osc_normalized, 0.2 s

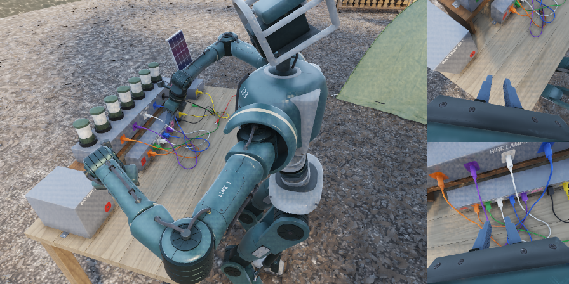R 492 -131 174, 39 0 -92, 0 -100 0, 30. L 417 310 222, 21 -42 -88, -91 -42 -1, 25. Base. Camera -33 760 813, 28 -75 -61, -95 -31 -5

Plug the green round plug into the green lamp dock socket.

[-0.087, -0.285, -0.001, 0.000, -0.020, -0.025, 0.46, 0.000, 0.000, 0.000, 0.000, 0.000, 0.000, 0.54, 0.000, 0.000, 0.000]
